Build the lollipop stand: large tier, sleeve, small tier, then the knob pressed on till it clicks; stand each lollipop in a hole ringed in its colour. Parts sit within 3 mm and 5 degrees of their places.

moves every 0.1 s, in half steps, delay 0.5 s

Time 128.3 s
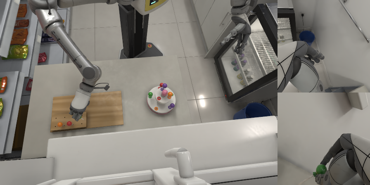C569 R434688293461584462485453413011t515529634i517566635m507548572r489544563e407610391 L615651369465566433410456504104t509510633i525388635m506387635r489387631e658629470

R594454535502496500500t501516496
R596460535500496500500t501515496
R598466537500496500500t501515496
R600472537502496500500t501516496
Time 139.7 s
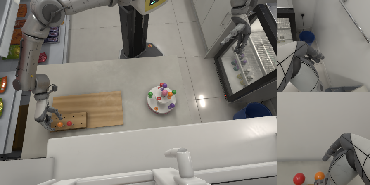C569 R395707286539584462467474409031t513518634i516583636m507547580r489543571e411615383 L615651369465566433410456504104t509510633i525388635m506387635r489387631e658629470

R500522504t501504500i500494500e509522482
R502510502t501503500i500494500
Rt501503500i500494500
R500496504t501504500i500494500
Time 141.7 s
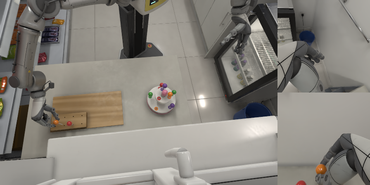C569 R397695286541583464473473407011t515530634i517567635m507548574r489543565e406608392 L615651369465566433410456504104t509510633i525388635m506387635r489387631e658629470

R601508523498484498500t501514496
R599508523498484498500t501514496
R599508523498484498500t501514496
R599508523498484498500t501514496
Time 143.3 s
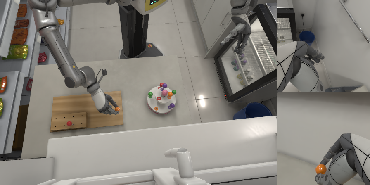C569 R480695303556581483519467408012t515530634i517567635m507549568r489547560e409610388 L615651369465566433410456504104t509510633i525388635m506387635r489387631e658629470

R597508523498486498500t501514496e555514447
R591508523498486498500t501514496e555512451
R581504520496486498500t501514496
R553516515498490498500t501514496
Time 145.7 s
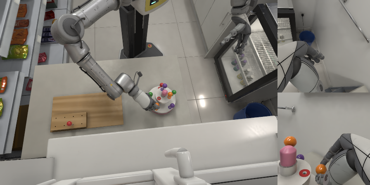C569 R529708313561579496543463417012t515530634i517567635m507549568r489547560e431620363 L615651369465566433410456504104t509510633i525388635m506387635r489387631e658629470

R500510504t501514496
R502508502t501514496
R502506502t501514496
Rt501514496
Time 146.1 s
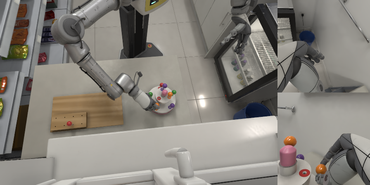C569 R529709312561579496543463417012t515530634i517567635m507549568r489547560e432620363 L615651369465566433410456504104t509510633i525388635m506387635r489387631e658629470

R500498504t501514497
Rt501514497
Rt501514496
Rt501514496
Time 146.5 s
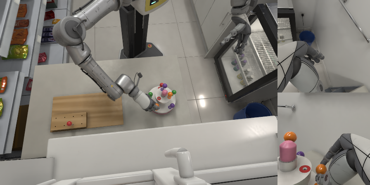C569 R529711312561579496543463417012t515530634i517567635m507549568r489547560e433622362 L615651369465566433410456504104t509510633i525388635m506387635r489387631e658629470

Rt501514496
Rt500511498i501489497
R500498502500496500500t500504499i500496499
R500498502500494500500t500499500i500501500
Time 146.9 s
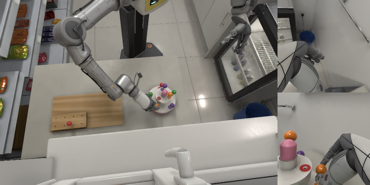C569 R529711313561579496543463417012t515530634i517567635m507549568r489547560e433622362 L615651369465566433410456504104t509510633i525388635m506387635r489387631e658629470

hold
hold
Rt500499500i500501500
Rt500497500i500503500
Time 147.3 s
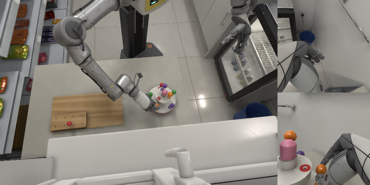C569 R529711313561579497544463418012t515530634i516567636m507549568r489547560e433622362 L615651369465566433410456504104t509510633i525388635m506387635r489387631e658629470

Rt499493500i500509500m500499503r500499503
Ri500509500m500498505r500499506
Rt500497500m500500506r500499506
Rm500500507r500499506
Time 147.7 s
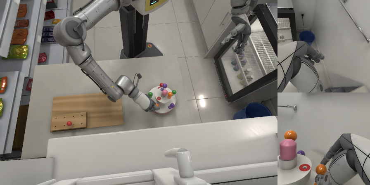C569 R529711312561579498545463418015t515528634i517569636m507549568r489547560e433622362 L615651369465566433410456504104t509510633i525388635m506387635r489387631e658629470

Rm500500506r500498505
Rm500499505
hold
R500498504r500500501
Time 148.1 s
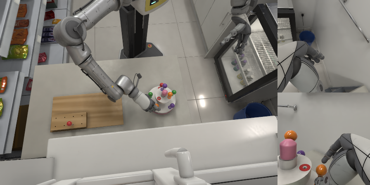C569 R529711312561579498545463418025t514522634i517578636m507547573r489545566e433622362 L615651369465566433410456504104t509510633i525388635m506387635r489387631e658629470

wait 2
R494482504t500499500i500501500
R482466503500502500500t499496500i499505500
R458464502502508502500
R434470499502514502500
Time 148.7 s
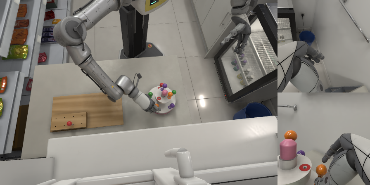C569 R529711313561579498545463418025t514522634i517579636m507547580r489544571e433622362 L615651369465566433410456504104t509510633i525388635m506387635r489387631e658629470

R416482492502516502500
R407494485502518500500t500499500
R403498481502518500500
R403498481502518502500
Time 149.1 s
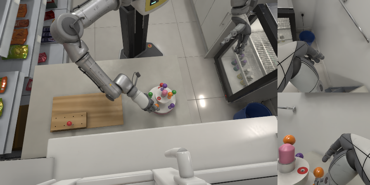C569 R524706312561579497543464417029t513519634i516583636m507547580r489544571e428618366 L615651369465566433410456504104t509510633i525388635m506387635r489387631e658629470

R401498481502518502500
R401496481502518502500
R401496481502518502500
R401498481502520502500
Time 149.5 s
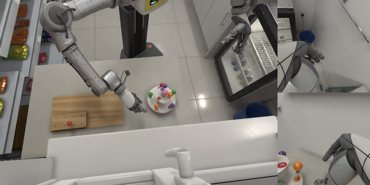C569 R504704309559580490531466412031t513518634i516584636m507547580r489544571e418615375 L615651369465566433410456504104t509510633i525388635m506387635r489387631e658629470

R401498481502520502500
R399496481502518502500
R401496481502518502500
R401496481502520502500
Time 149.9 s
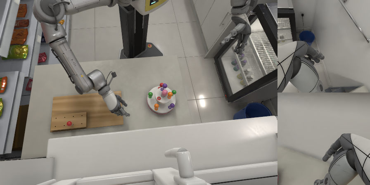C569 R482704304557581483519467407031t513518634i516584636m507547580r489544571e411613383 L615651369465566433410456504104t509510633i525388635m506387635r489387631e658629470

R403496481502520502500
R401498481504520502500
R401498481504518502500
R401496481502518502500
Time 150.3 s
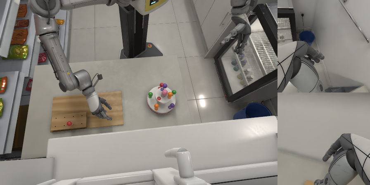C569 R459704299553581477506469405031t513518634i516584636m507547580r489544571e408611389 L615651369465566433410456504104t509510633i525388635m506387635r489387631e658629470

R401496481502520502500
R403496481502520502500
R411496481502518502500
R423500484502518500500
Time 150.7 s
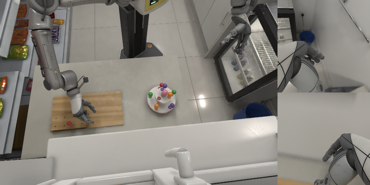C569 R437705294549583472493472404031t513518634i516584636m507547580r489544571e407610391 L615651369465566433410456504104t509510633i525388635m506387635r489387631e658629470

R448508491500514500500
R472516497500508502500
R490512499500504502500
hold
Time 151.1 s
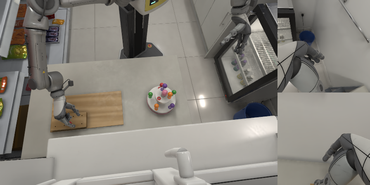C569 R416704289544583467480474406031t513518634i516584636m507547580r489544571e408610389 L615651369465566433410456504104t509510633i525388635m506387635r489387631e658629470

R502498504
hold
R502500504t500502500i500497500
R502514502t501505500i501493500
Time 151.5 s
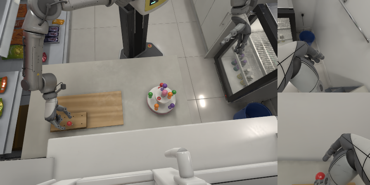C569 R408707287542584465473474407031t513518634i516584636m507547580r489544571e409613386 L615651369465566433410456504104t509510633i525388635m506387635r489387631e658629470

R502528502
R502530502t500504500i500493499
R500522502t501503500i500494499
R500510504t501503500i500495500
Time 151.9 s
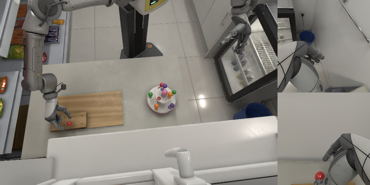C569 R408707288542584465473474407031t513518634i516583636m507547580r489544571e409613386 L615651369465566433410456504104t509510633i525388635m506387635r489387631e658629470

Rt501504500i500496500
Rt501504500i500496500
Rt501504500i500495500
Rt501504500i500496500
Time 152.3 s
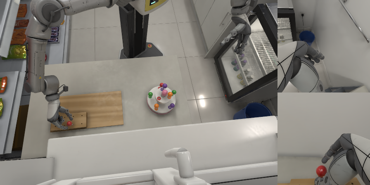C569 R408714287542584465473474407021t514523634i516575635m507547580r489544571e411616383 L615651369465566433410456504104t509510633i525388635m506387635r489387631e658629470

Rt500504500i500495500
Rt500502499i500497499
R500494504t500507498i501492497m500500498r500500498
R500478504t501513497i502487496m500500496r500500497
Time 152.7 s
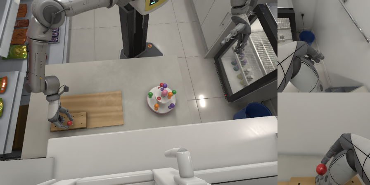C569 R408714288542584465473474407014t515528634i517569635m507547580r489544571e411617382 L615651369465566433410456504104t509510633i525388635m506387635r489387631e658629470

R504458502t501514496i502487496r500500497
R512444507498498500500t501514496m500500497r500500497
R525442511498494500500t501514496m500500497r500500497
R555454519498490500500t501514497i502487496m500500497r500500497
